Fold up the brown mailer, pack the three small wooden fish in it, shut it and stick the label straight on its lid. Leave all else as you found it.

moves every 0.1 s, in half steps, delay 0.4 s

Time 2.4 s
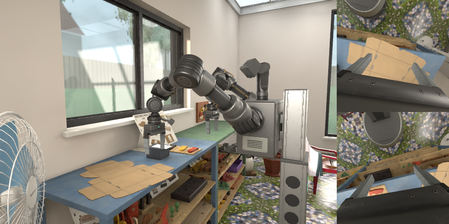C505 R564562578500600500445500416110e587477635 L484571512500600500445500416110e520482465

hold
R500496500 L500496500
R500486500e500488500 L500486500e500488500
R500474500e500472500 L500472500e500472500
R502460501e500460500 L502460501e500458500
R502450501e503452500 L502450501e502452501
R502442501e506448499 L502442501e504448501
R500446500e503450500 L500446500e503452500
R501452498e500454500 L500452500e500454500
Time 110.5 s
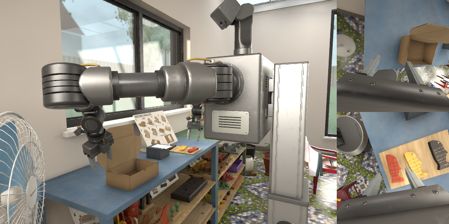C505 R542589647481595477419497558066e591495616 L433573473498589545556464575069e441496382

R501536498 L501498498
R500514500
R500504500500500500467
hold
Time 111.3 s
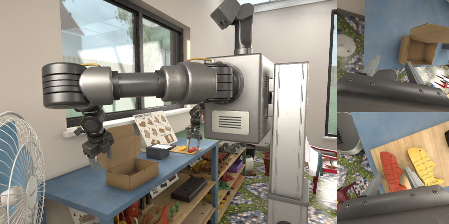C505 R542607647483595475419500558066e581508614 L433573473498589545556464575069e441496382

R500498500
R500480500
R500456500500502500500
R500418497500512500500
R494392491500524500500
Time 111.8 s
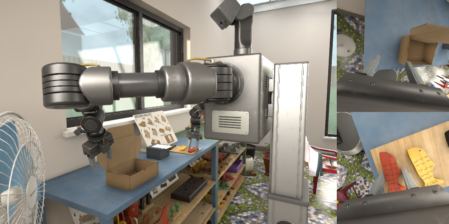C505 R542607647483595475419500558047e581508614 L433573473498589545556464575069e441496382

R476392465500534500500
R454416434500540500500
R434448410500540500500
R423470399499540502500
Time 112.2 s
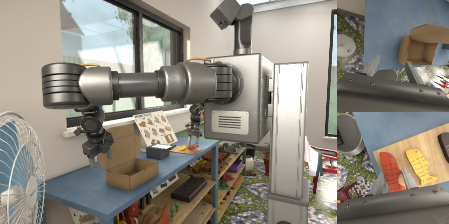C505 R541599647482595476420500560047e585502615 L432573473498589545556464575069e441496382

R419482394499540502500
R419484394499540502500
R420484392499540502500e461496499 Le498500499
R420486392500538500500
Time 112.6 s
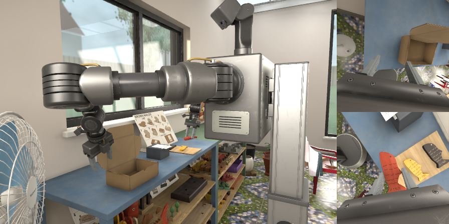C505 R536583639477596481436500576047e598493617 L433573473498589545556464575069e441496382

R422490393500538500500
R420496392500540500500
R420504392497540500500
R422510393499540502500
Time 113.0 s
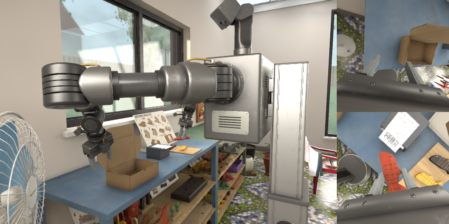C505 R518579615472595489461499592047e596493617 L433573473498589545556464575069e441496382

R423512395499538502500e377504465
R423514395500538500500
R422514393500538500500
R422512393500538500500
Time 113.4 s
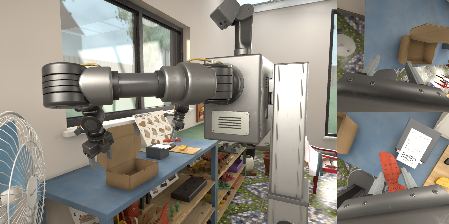C505 R505578597471595496484499599047e579493615 L433573473498589545556464575069e441496382

R423512392500532500500
R426510391500524500500
R429510391502518501500
R428510388502516501500
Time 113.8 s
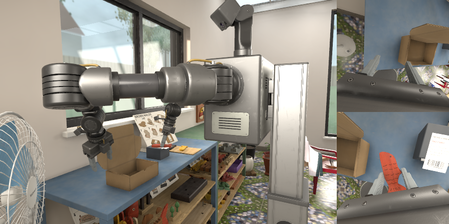C505 R488581573470595504513500599047e554495606 L433573473498589545556464575069e441497382

R429510386500516500500e404490383
R428508388500518500500e412482374
R428506388500518503500
R428508388499516502500
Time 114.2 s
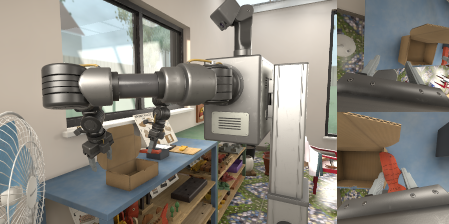C505 R475583554472596509530500596047e531498588 L432573473498589545556464575069e441497382

R428510388499516502500
R434508397500516500500
R458506432502510501500
R482502470
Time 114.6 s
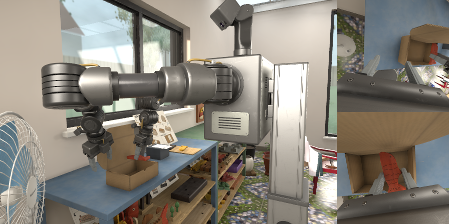C505 R459585529473595513542500591047e514497564 L432573473498589545556464575069e441496382

hold
hold
hold
hold
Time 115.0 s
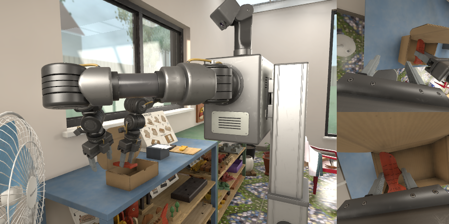C505 R447587510475596515551500586047e506500538 L432573472498589545556464575069e441496382

R499536502500502500500
R500572507500504500500
R500596510500504500500
R497590508
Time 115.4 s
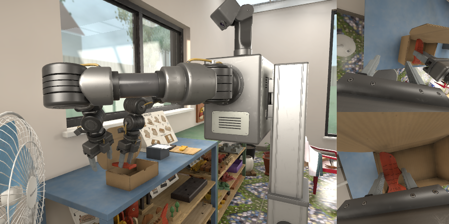C505 R447587510474595515551500586047e506500538 L433573473498589545556464575069e441496382

R496568502
R497540500
R499516502
R502506501500500500510
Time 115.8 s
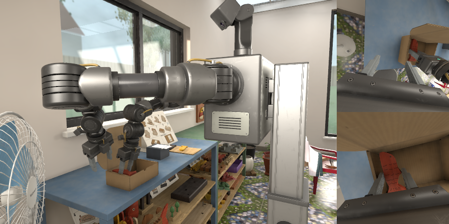C505 R447596510475595516552500585047e506508536 L433573472498589545556464575069e441496382

R502500501500500500507
hold
hold
R500494500
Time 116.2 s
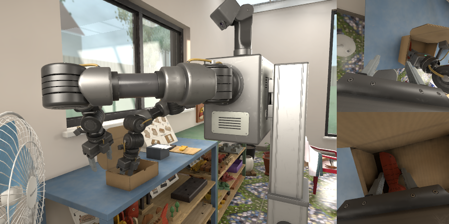C505 R446608511474595516552500585047e507515533 L432573472498589545556464575069e441496382

R503470500
R507440500
R518408499
R530392502500502500513e498422543
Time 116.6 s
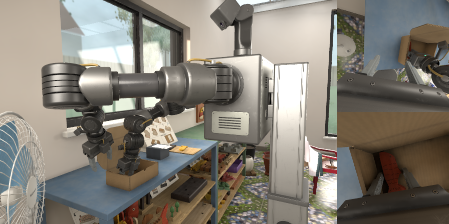C505 R446608511474595516552500585054e507515533 L432573473498589545556464575069e441496382

R548406533502508501500e507422565
R563438570502516501500e517420579 Le499502502
R573468600500522500500e527432592
R576482610498524499500e534434589
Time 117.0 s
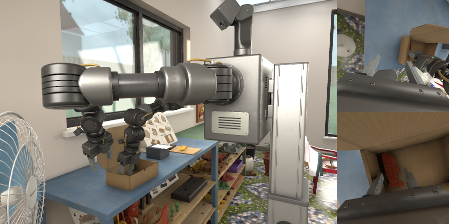C505 R448598511474595516552500585054e506508538 L432573473498589545556464575069e441496382

R577490611500524497500e543454593
R579488612500524497500e551466597
R577488611500524497500
R575490611501524498500
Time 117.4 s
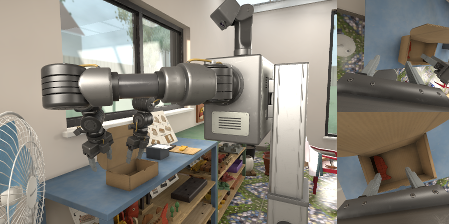C505 R458584522474595519560500580067e509493552 L432573472498589545556464575069e441497382

R571492614501526498500
R566490617500528500500
R562490619500530500500e570486574
R557490618501534498500
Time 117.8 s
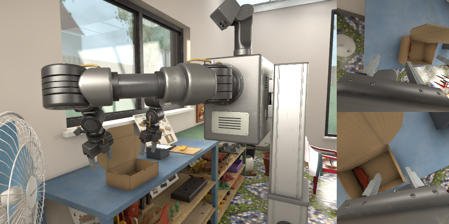C505 R473581543478595522572500570067e518486571 L432573473498589545556464575069e441497382

R556490620501536498500
R553488621500536500500
R553490621500534500500
R555492622500534500500
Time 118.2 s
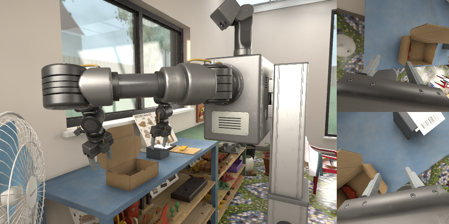C505 R486580566482595526583500555067e532484588 L433573473498589545556464575069e441497382

R555500622501536498500e568496540
R553506621503536500500
R552514619503536500500
R553522618502534501500
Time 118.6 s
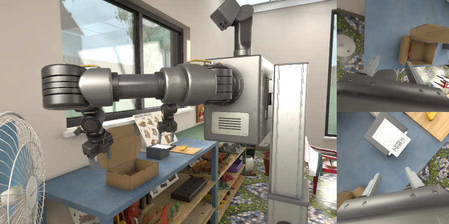C505 R496578590489595529594500534067e546482600 L433573473498589545556464575069e441497382

R554526619500534500500
R554528619500536500500
R552526619502536501500
R553526618503534500500
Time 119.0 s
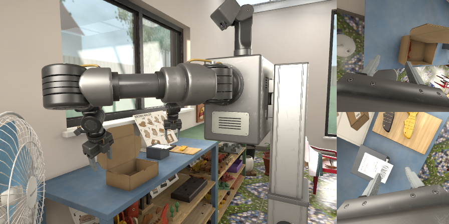C505 R506578614497595532600499510067e558483607 L433573473498589545556464575069e441497382

R553526618503534500500
R549524610502532501500
R531516572502522501500
hold
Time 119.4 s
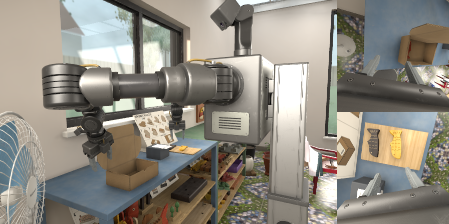C505 R516584638505595531599500485067e566489610 L433573473498589545556464575069e441497382

R499500502
hold
R498498499
R496516502
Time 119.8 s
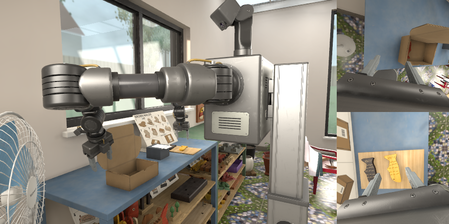C505 R526589659511595530594500465067e565496610 L433573473498589545556464575069e441497382

R494546505
R492572504500498500500
R493580502
R497568500
